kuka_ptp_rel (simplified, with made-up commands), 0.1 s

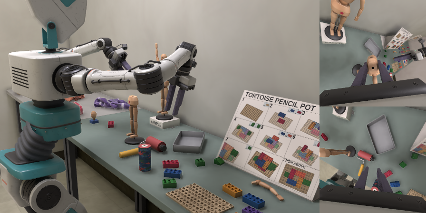R joints 105 73 -92 97 -68 99 21, 414 -359 207, -7 28 -96, 10 -95 -28, 32. L joints 91 37 -74 107 99 -60 68, 469 -35 279, 19 -70 -69, -12 -71 69, 37. Torso joints 298. Base. Camera -543 -1381 576, 64 73 -24, 75 -66 -1

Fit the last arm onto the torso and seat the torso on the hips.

R: PTP_REL {A1 -0.69, A2 0.41, A3 -0.06, A4 -1.87, A5 -2.53, A6 1.00, A7 -5.98}
L: GRIP(0.0)
